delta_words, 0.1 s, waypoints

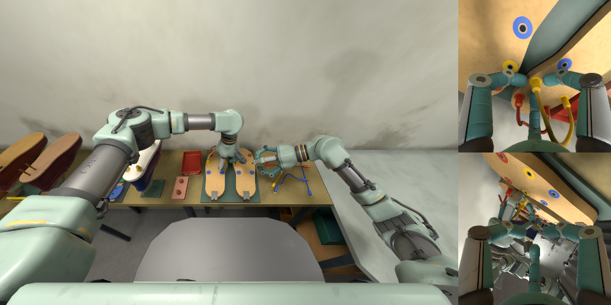R 102 474 358, -86 49 12, -9 9 -99, 29, tips 0 -23 133, 19 11 133, -20 12 133. L -17 547 416, -10 99 3, -36 -1 -93, 29, tips 0 22 133, 19 -12 132, -19 -11 133. Base. Head 0 49. Camera 582, 0 75 66, 100 0 0

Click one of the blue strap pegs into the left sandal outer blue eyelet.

R right 0 close 1t500500500i500500500m500500500 L up 6 tipaway 0 open 1t500500500i500501500m499500500 B500500500 E504498
